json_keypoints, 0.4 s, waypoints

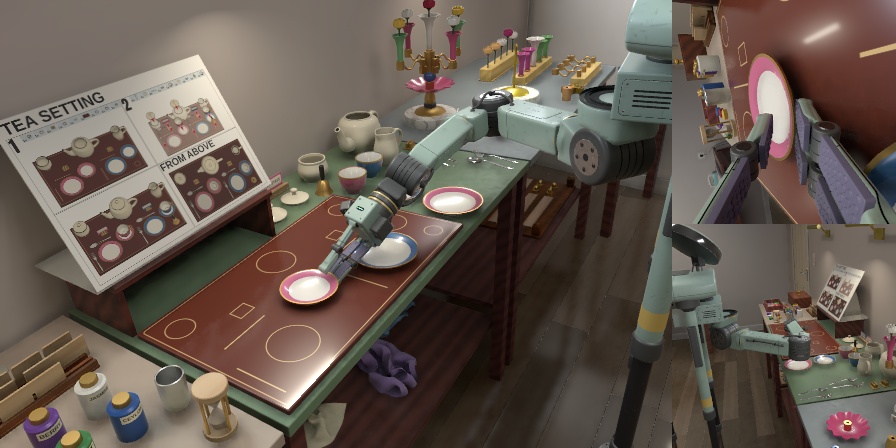R 646 341 37, 29 82 -50, -16 -47 -87, 18. Base. Camera 120 1090 643, 49 -72 -49, -85 -51 -9
{"arm": {"points": [611.8, 242.4, 96.7, 649.1, 349.7, 53.6, 642.9, 331.6, 20.2]}, "base": [0.0, 0.0, 0.000]}

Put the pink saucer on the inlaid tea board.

{"arm": {"points": [604.3, 220.5, 111.5, 641.7, 327.9, 68.7, 635.4, 309.6, 34.9]}, "base": [-0.2, -0.2, 0.000]}
